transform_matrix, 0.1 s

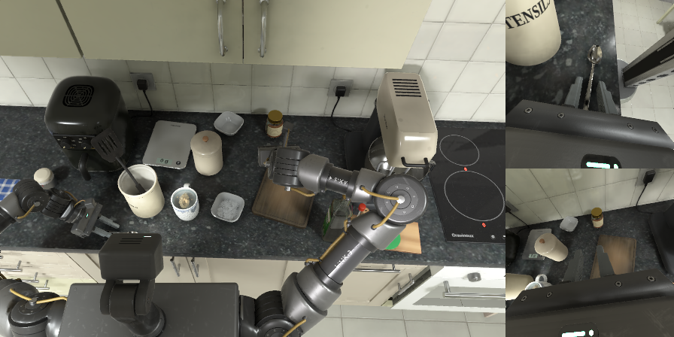R 559 -278 315, 76 4 -64, 6 -100 0, 26. L 426 257 16, -13 -69 -71, -98 19 0, 28. Base. Camera -113 -193 1223, 55 -2 -84, -1 -100 2
right matrix: 0.644 0.057 0.763 0.559 0.037 -0.998 0.043 -0.278 0.764 0.001 -0.645 0.315; gripper: 0.026
left matrix: -0.134 -0.982 -0.130 0.426 -0.696 0.187 -0.694 0.257 0.706 -0.002 -0.709 0.016; gripper: 0.028
base: 0.000 0.000 0.000

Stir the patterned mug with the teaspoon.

left matrix: -0.134 -0.982 -0.130 0.426 -0.696 0.187 -0.693 0.258 0.705 -0.002 -0.709 0.016; gripper: 0.007
